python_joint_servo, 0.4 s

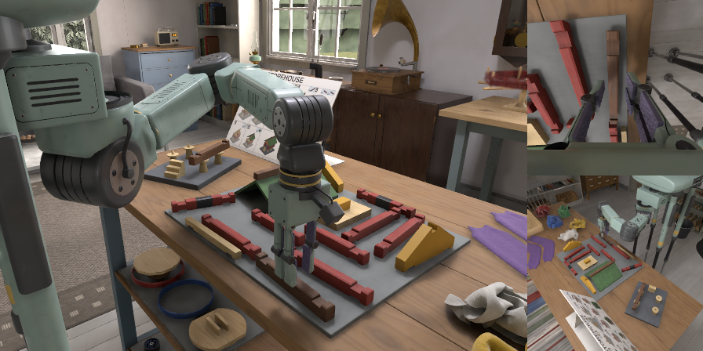R joints -32 103 80 139 74 87 -14, 465 -197 867, 0 0 -100, -100 6 0, 34. Torso joints 618. Base. Camera 65 -613 1253, 58 73 -37, 78 -62 0
arm.servo_j([-0.561, 1.797, 1.394, 2.424, 1.290, 1.513, -0.244])
arm.gripper.move(0.034)
torso.move(0.618)
base.move(0.000, 0.000, 0.000)

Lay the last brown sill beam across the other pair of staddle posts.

arm.servo_j([-0.561, 1.786, 1.429, 2.426, 1.325, 1.498, -0.242])
